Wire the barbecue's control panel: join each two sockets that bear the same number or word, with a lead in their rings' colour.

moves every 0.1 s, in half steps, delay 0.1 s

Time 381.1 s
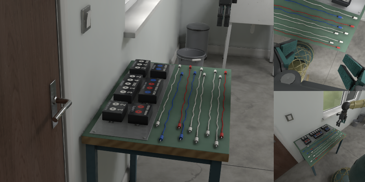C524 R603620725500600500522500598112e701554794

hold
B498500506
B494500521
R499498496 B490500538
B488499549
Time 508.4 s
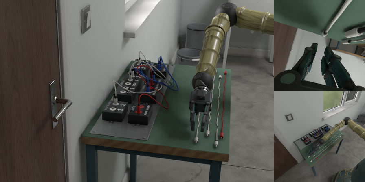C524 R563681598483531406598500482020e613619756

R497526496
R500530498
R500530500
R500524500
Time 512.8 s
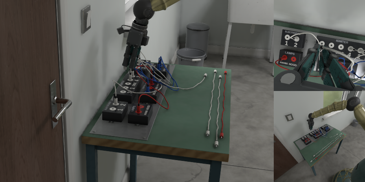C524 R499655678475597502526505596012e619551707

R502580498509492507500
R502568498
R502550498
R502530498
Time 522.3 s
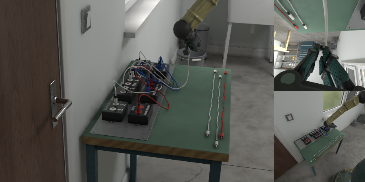C524 R572652751537560571422478559011e638535723

R406482503479528539500e500518544
R406492505479528541500e496524543
R408496504477528541500e495526541
R411496502477528541500e495528541
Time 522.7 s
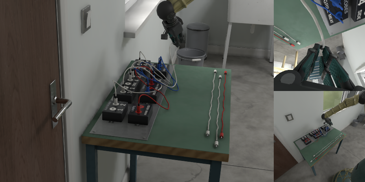C524 R552649752530580551445470578011e637540732

R413496502477530541500
R415498501477530541500
R417500501477530539500
R419502501477528539500
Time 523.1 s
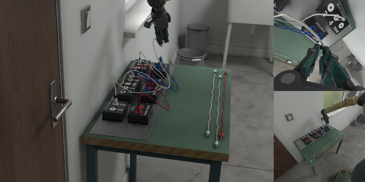C524 R533648753513594531474473593012e636546740

R425504500477528541500e504522542
R432506501477530541500e510520543
R439516500477530541500e511516539
R451530499479530541500e515514538
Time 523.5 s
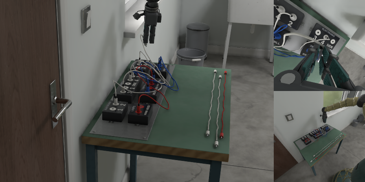C524 R518650753490598515502486599012e636551748

R473552496481526537500e517512536
R492570497484520528500
R500580498490512517500
R502580498495504509500
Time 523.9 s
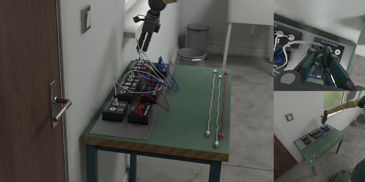C524 R514663753471595507519499598012e638554753

R504564497
R504544497
R502520498
hold
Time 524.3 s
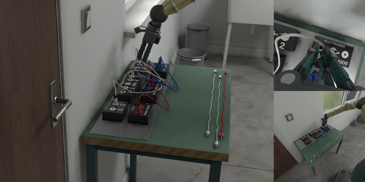C524 R514673753469595506519500598012e636557754

hold
hold
hold
hold
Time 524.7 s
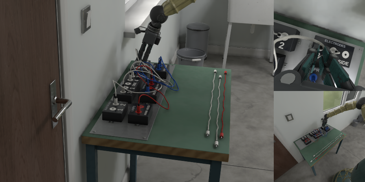C524 R514673753470595506519500598012e636557754

hold
hold
hold
hold
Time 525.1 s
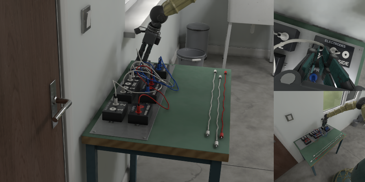C524 R514673753470595506519500598012e636557754

hold
R500502500502500502500
R502506500503500504500
R502510500503500506500
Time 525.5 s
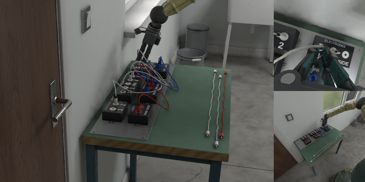C524 R514674753468595507519499598012e635557753

R500514502
R500520502502502502500e494506501
R500526500e492510501
R500526500e492510499
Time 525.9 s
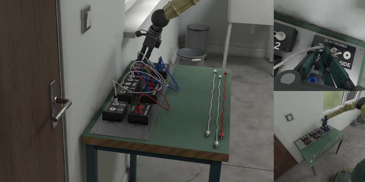C524 R514678753467594509520498598012e634558753

R500524500
R500528500
R500530500
R500526500
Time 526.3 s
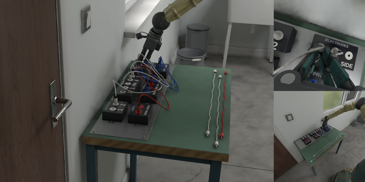C524 R514679753465593509520498598012e633558752

hold
R500518500
R500514500
R500506500
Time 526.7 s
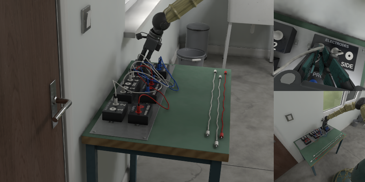C524 R514679753465593509520498598012e633558752

R500500500
R500498500
hold
R502500498500500500500
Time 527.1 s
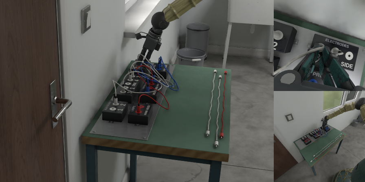C524 R514679753467594508520498598012e634558752

hold
hold
R500498498500500500516
hold
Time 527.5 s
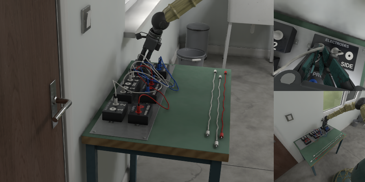C524 R514679753466594509520498598012e634558752

hold
R502500500
hold
hold
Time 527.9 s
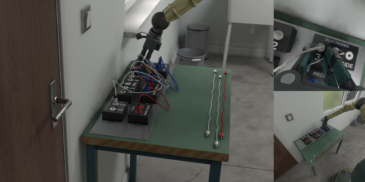C524 R514679753466594509520498598028e634558752

hold
R504482497
R510460497
R516432496
R520414495502498498500
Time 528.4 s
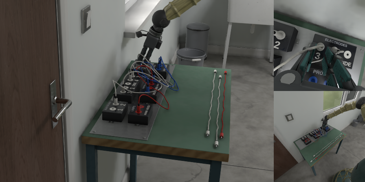C524 R516674753466594508520498598028e638553752

R522408497505492491500e539462505
R526414498510488485500e530470500
R537434503517480476500
R551454507522474467500
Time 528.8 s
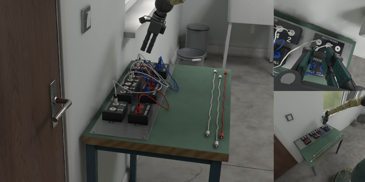C524 R521655753473596511513492599028e645545752

R566474511525472462500
R575486514527470462500
R583494515527470462500e509474477
R589494516527470460500e513474478
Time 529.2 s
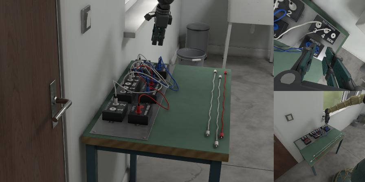C524 R536650755494596526486474596028e647539747

R591494516525470460500e512470472
R593494514527470460500e514468468
R595492513527468460500
R597494515527468460500
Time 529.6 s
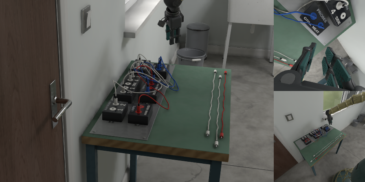C524 R556648759512589544457464583028e651532741

R595494515527470462500e512470458
R594496511527470460500e512472458
R594498511527470460500e510472454
R594498511527470460500e507474451
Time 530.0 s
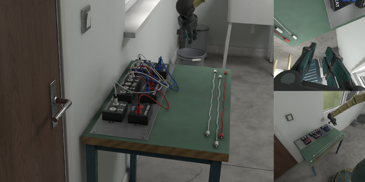C524 R576647762522573564429467562028e655525732

R592506510527470460500e499480450
R590518508527470462500e487488447
R584538509527470462500e468502446
R578558508525470462500e444522445
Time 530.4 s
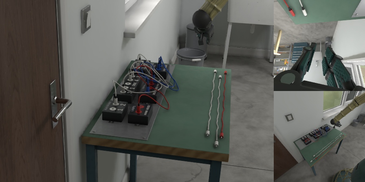C524 R596649765523552582410479538028e653523721

R559580502523472465500e418546448
R540592501520478469500e401568457
R520594499513486480500e405576472
R506586499507492491500e421572486
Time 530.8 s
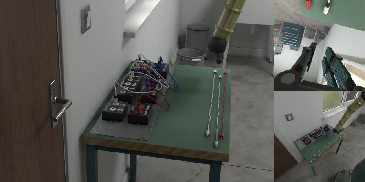C524 R607667766516533593402498518028e634536712

R502566498501496496500e447556497
R500544498e468536502
R500520498
hold
